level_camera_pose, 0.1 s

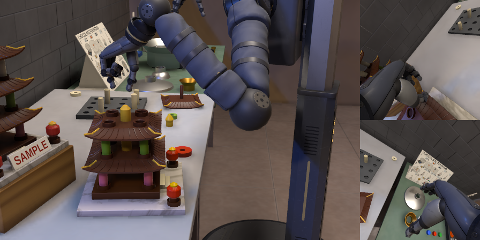R 36 224 1893, 0 100 0, -95 0 32, 96, tips 15 -12 123, 21 106 124, 4 106 125, -13 107 122, -28 104 102. L -149 311 1136, -3 100 0, 89 3 -46, 20, tips 15 -23 124, 15 -71 126, 6 -44 74, -10 -40 66, -22 -39 60. Base. Camera 540, 0 34 94, 100 0 0
R509556723500600500405500532096t500500500i500500500m500500500r500500500l500500500 L463578534497600500589503454020t500500500i500500500m500500500r500500500l500500500 B500500500

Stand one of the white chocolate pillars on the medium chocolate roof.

L460579548497600501580503441020t500501500
